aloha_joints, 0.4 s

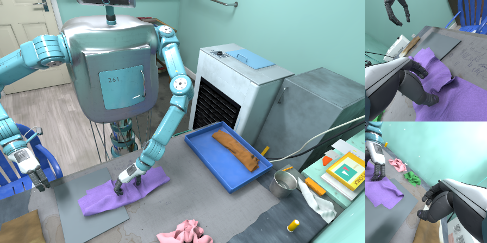R joints -44 53 26 125 55 -25 4, 365 -389 144, 32 14 -94, 93 16 34, 25, tips 15 27 124, 21 67 125, 4 67 125. L joints 75 -6 -119 52 -52 27 124, 437 -117 16, 0 -2 -100, 0 100 -2, 61, tips 15 -9 125, 21 -85 125, 4 -85 125. Torso joints 377. Base. Camera 945 -253 814, -62 46 -64, 53 84 9
[1.300, -0.099, -2.081, 0.912, -0.915, 0.472, 2.157, 0.64, 0.015, -0.009, 0.125, 0.021, -0.085, 0.125, 0.004, -0.085, 0.125, -0.760, 0.924, 0.453, 2.174, 0.961, -0.445, 0.077, 0.26, 0.015, 0.027, 0.124, 0.021, 0.067, 0.125, 0.004, 0.067, 0.125, 0.377, 0.000, 0.000, 0.000]

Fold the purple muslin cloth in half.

[1.278, -0.087, -2.034, 0.913, -1.000, 0.500, 2.188, 0.64, 0.015, -0.008, 0.125, 0.021, -0.085, 0.126, 0.004, -0.085, 0.125, -0.760, 0.925, 0.453, 2.174, 0.961, -0.445, 0.077, 0.27, 0.015, 0.027, 0.124, 0.021, 0.067, 0.125, 0.004, 0.067, 0.125, 0.377, 0.000, 0.000, 0.000]
